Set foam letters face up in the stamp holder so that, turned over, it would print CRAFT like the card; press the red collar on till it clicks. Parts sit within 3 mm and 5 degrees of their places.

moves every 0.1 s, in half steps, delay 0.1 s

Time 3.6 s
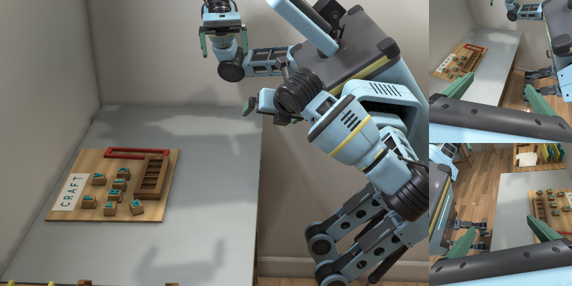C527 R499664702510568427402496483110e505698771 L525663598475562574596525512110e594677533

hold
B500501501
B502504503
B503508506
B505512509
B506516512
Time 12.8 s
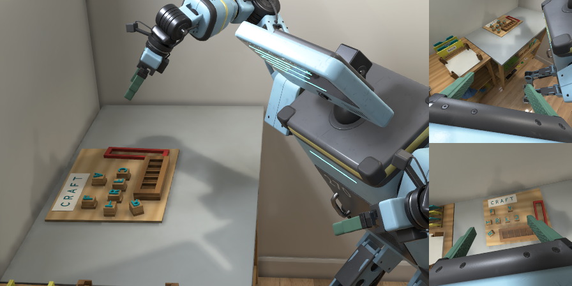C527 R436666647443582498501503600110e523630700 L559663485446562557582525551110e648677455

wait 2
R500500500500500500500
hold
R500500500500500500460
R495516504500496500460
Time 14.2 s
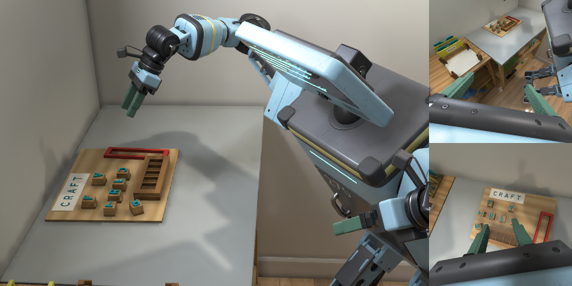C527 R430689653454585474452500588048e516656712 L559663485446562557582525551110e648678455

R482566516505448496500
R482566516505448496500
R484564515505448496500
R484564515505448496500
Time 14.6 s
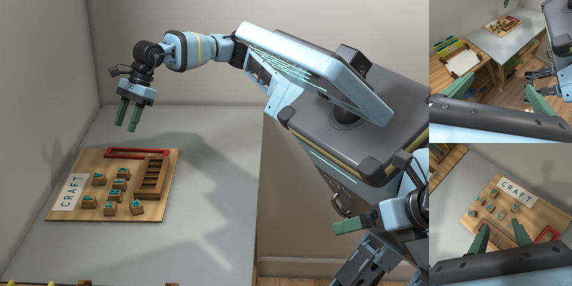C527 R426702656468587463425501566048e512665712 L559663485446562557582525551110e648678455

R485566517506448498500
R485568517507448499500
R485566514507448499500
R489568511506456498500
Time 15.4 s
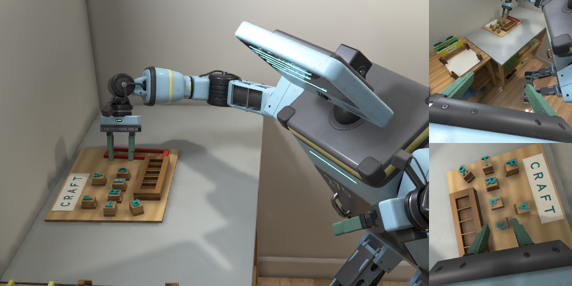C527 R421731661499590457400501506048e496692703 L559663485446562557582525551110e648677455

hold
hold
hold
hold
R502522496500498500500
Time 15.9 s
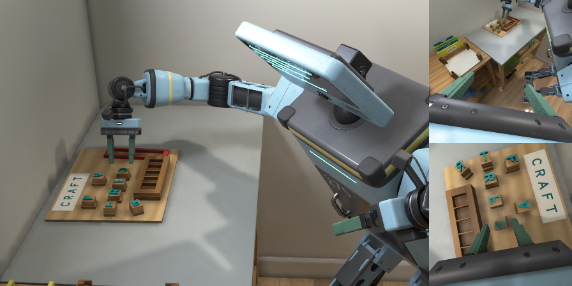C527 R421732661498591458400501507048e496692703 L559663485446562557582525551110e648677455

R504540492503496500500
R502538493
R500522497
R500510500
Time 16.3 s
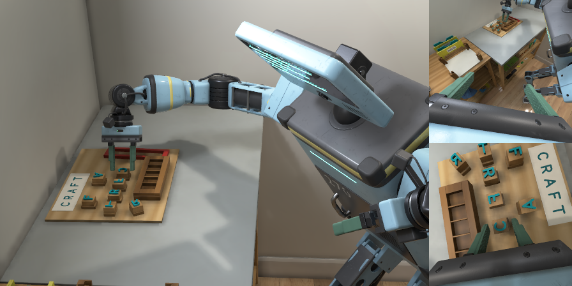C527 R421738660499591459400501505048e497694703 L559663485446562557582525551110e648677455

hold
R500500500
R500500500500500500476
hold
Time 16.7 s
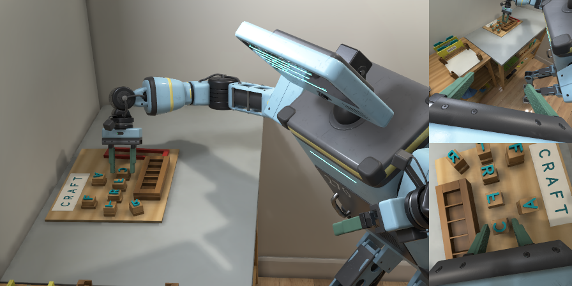C527 R421739660499591459400501505048e497694703 L559663485446562557582525551110e648677455

hold
hold
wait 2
R502476499
R504450502
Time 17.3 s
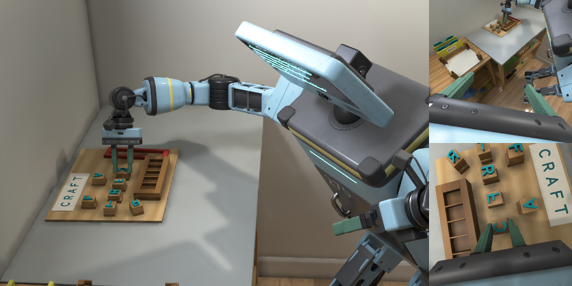C527 R422739660499591459400501505032e497694703 L559663485446562557582525551110e648677455

R521436511
R542438521
R555458528e557386544
R562484530e561374533
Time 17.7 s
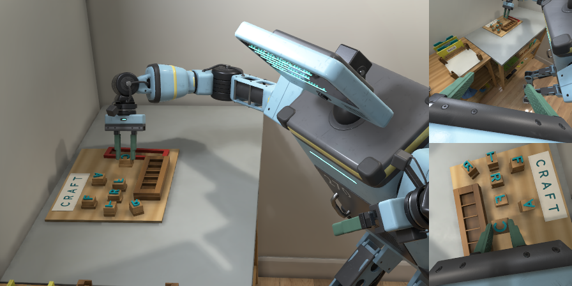C527 R426727663498591459400501505032e501685707 L558663485446562557582525551110e648677455

R565498535
R568504538
R560504534
R537506522
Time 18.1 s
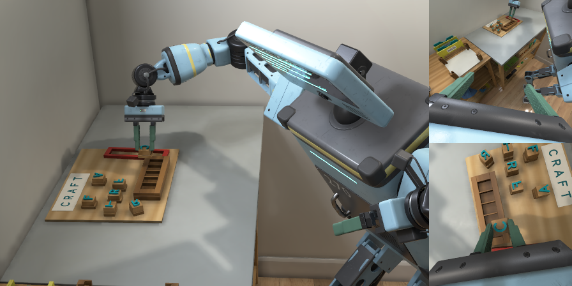C527 R440726670499591459400501505032e514661713 L559663485446562557582525551110e648677455

R515506509
R502504503
hold
hold
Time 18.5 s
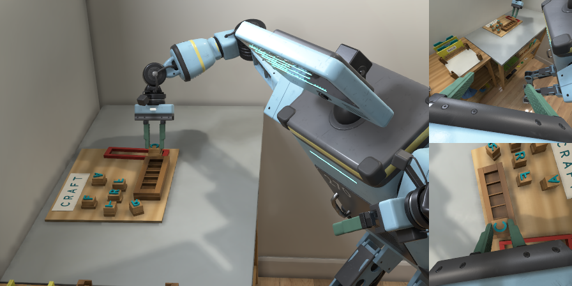C527 R445726673499591458400501505032e519656713 L559663485446562557582525551110e648678455

R500500500
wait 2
R499510498
R500520497
R500524497
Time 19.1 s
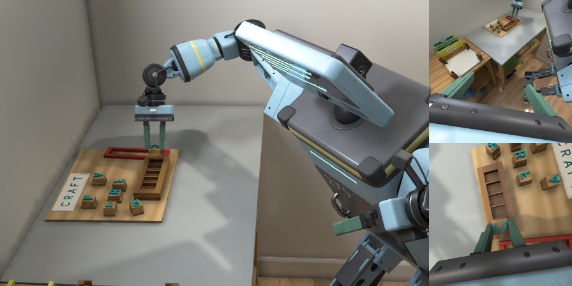C527 R445728673499591458400501505032e518657713 L559663485446562557582525551110e648677455

R499522498500498500500
R500522500
R500522500
R500520500
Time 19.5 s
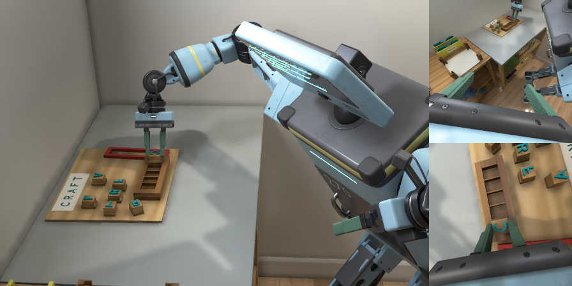C527 R445733673500591458400501504032e517659713 L559663485446562557582525551110e648677455

R500514500
R500508500
R500502500
hold
hold
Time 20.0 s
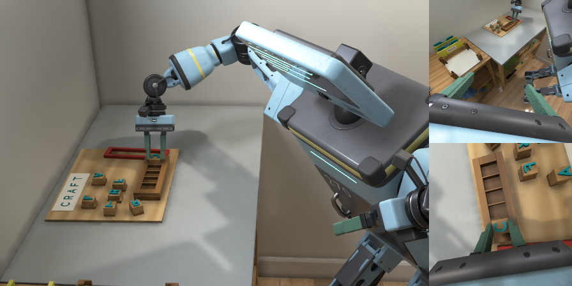C527 R445735673499591458400501504032e517660713 L559663485446562557582525551110e648677455

R500502500500500500516
hold
hold
hold
R500484497500502500500
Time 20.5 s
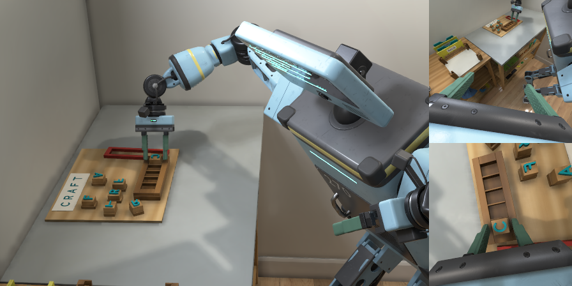C527 R445736673499591458400501504048e516660713 L559663485446562557582525551110e648677455

R498460491
R495452471500512500500
R492468441500530500500
R487488421500544500500
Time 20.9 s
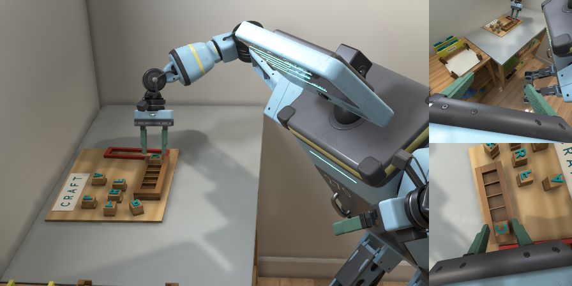C527 R444728668496591459401501512048e518656713 L559663485446562557582525551110e648677455

R486498417500548500500
R484500418500550500500e478488484
R486502420500552500500e468490479
R487502419500552500500
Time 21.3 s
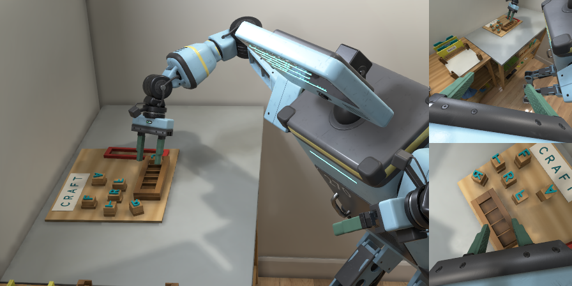C527 R442727653484591463409501542048e514653710 L559663485446562557582525551110e648677455

R487502419500552500500
R486502420499552498500
R487500421499552498500
R487504421500546500500
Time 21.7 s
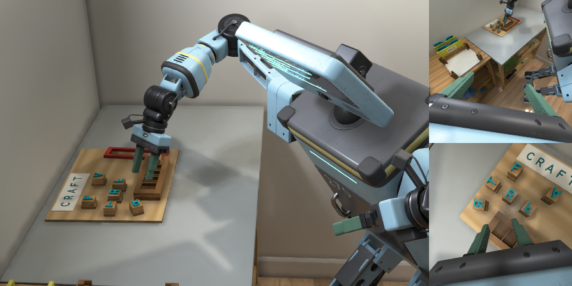C527 R439728636471592473432500573048e505648702 L559663485446562557582525551110e648677455

R488512420500538500500
R491518433497528500500
R496520462497514500500
R499514488
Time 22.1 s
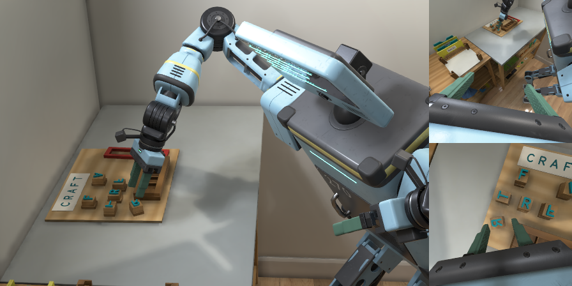C527 R436730619464592483455500590048e493637682 L559664485446562557582525551110e649677455

R500506500
hold
hold
hold
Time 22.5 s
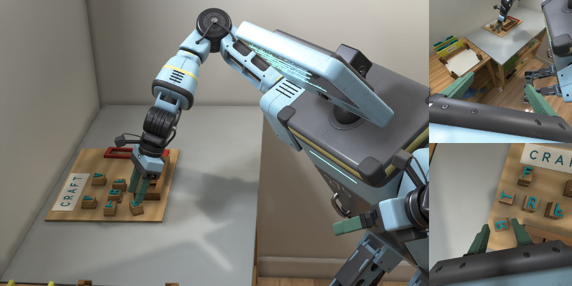C527 R436732618464592483457500590048e491637680 L559663485446562557582525551110e648677455

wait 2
R499522498500502500500
R499540498502502499500
R500536500
R500520500
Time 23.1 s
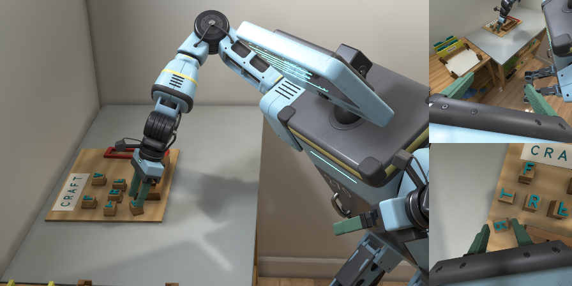C527 R436736618464592484458500591048e489639678 L559663485446562557582525551110e648677455

R500510500
hold
hold
R500500500500500500476
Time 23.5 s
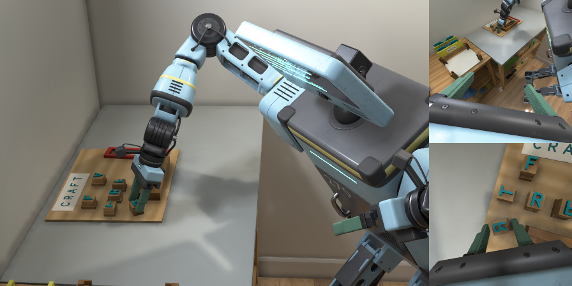C527 R436739618464592484458500591048e488640677 L559663485446562557582525551110e648677455

hold
hold
hold
hold
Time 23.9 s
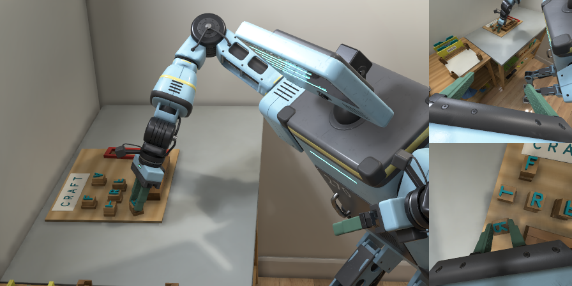C527 R436739618464592484458500591032e488640677 L559663485446562557582525551110e648677455

hold
R500474500
R501446502500504500500
R503434513500518500500
R505440526500536500500
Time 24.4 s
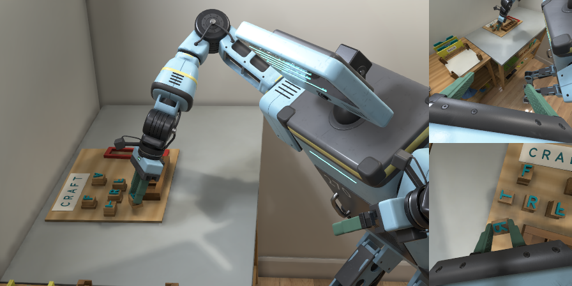C527 R436732618464592485461500592032e490638679 L559663485446562557582525551110e648677455

R507458538500552500500
R507480545500562500500e516480498
R507494548500566500500e505498504
R507500551502566499500e500498497
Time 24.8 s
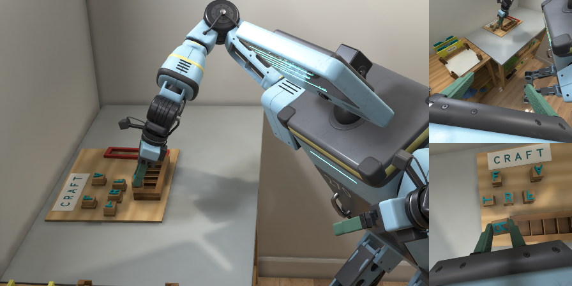C527 R438724627460592500500500600032e496632680 L559663485446562557582525551110e648677455

R509502551502566499500
R509500551501566502500e498500497
R508500549501566502500e495512509
R508502549500566500500
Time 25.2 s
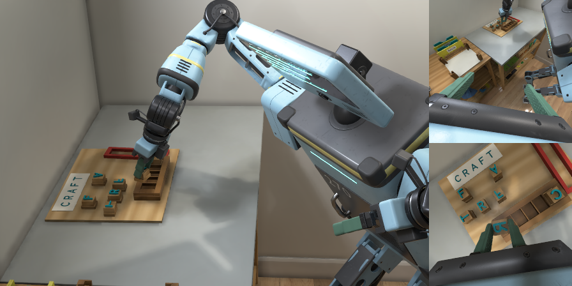C527 R439724638465592520548500588032e496631680 L559663485446562557582525551110e648677455

R508502549500564500500
R510500548500564500500
R510500548500566500500
R508500549502566499500
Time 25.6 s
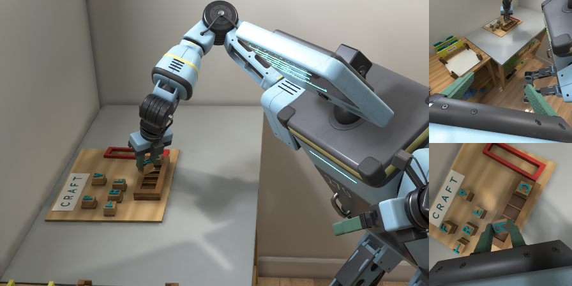C527 R441724649478592534584500554032e495632680 L559663485446562557582525551110e648677455

R508500549502564499500
R510500548500562500500
R511504553500554500500
R509508554500544500500
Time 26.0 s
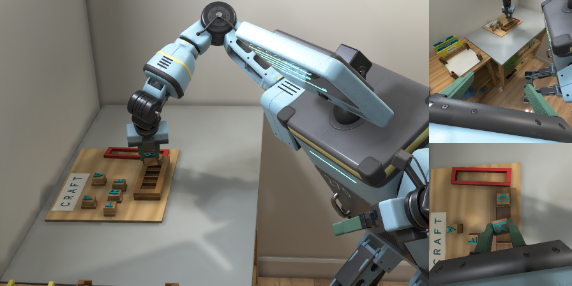C527 R443724660497591540600499509032e495633679 L559663485446562557582525551110e648677455

R507510538500524500500
R504510518500508500500
R501506504
hold
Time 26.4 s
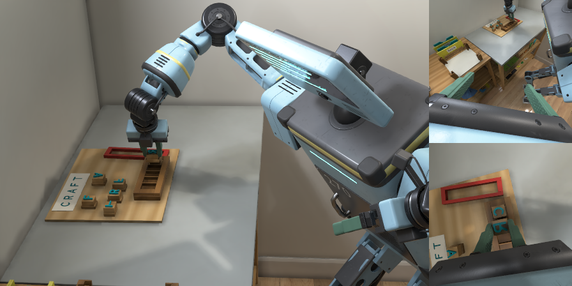C527 R445726666503591540600499494032e496634683 L559663485446562557582525551110e648678455

R500502500
hold
hold
hold
R500508500
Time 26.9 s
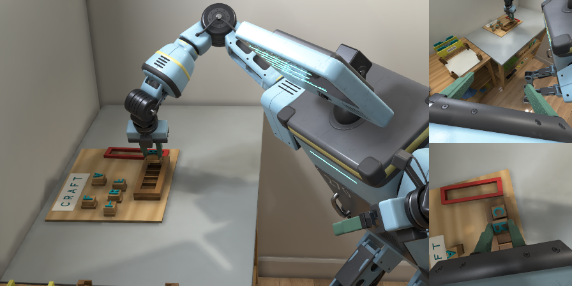C527 R445727666503591541600499494032e495635683 L559663485446562557582525551110e648677455

R498518501
R500524503
R501522502
R500522500
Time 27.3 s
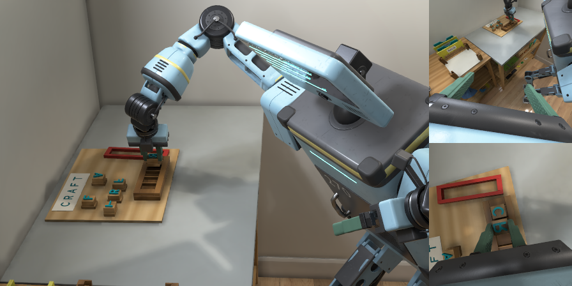C527 R445730667503591540600499494032e494636682 L559663485446562557582525551110e648677455

R499522498
R500520500
R500514500
R500508500
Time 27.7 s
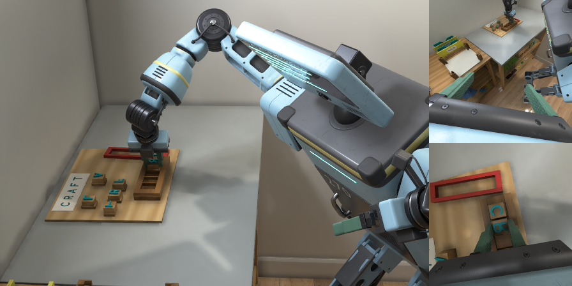C527 R445735667503591540600499494032e492638682 L559663485446562557582525551110e648677455

hold
hold
R500500500
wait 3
R500500500500500500516
hold
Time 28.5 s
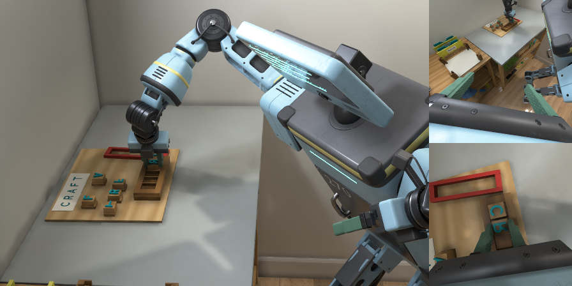C527 R445735667503591540600499494032e492638682 L559663485446562557582525551110e648677455

hold
hold
hold
R497482500
R492462499
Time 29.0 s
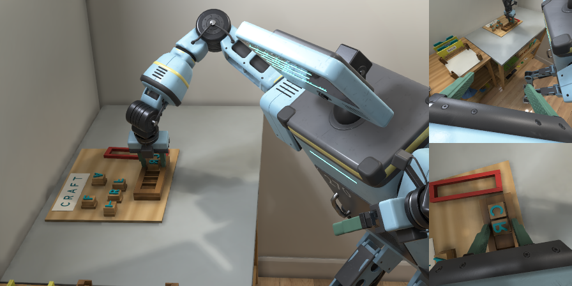C527 R445735667503591540600499494048e492638682 L559663485446562557582525551110e648677455

R465460491
R431474483502500499500
R410490479504500499500
R405500475504500499500
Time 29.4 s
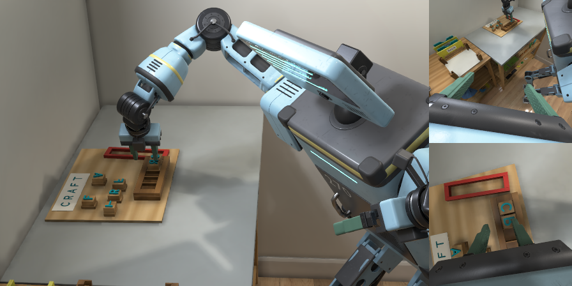C527 R434727664504591541600499494048e487638674 L559663485446562557582525551110e648677455

R405504475504500499500e444544435
R403504477504500502500e446558441
R411510480504500502500e452568448
R425518482e459568451
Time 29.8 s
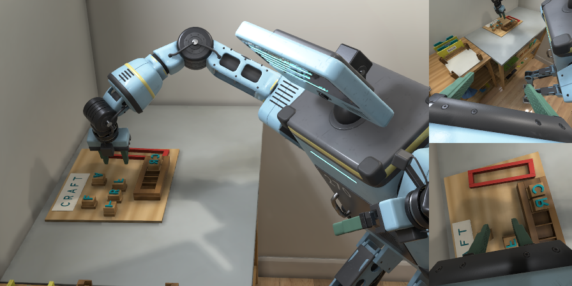C527 R416728660504590544600499493048e478646663 L559663485446562557582525551110e648677455

R451520490
R479516496
R494508499
R498502501
